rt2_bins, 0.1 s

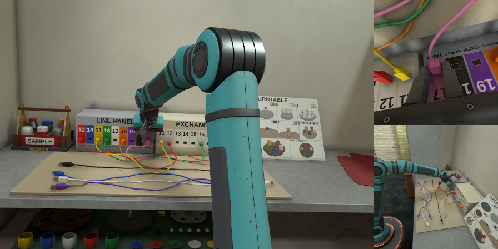R 892 65 67, 57 -10 -81, 17 99 0, 22. Camera -344 260 381, 94 -27 -19, -26 -96 6

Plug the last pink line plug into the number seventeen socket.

0 126 128 129 128 128 124 188
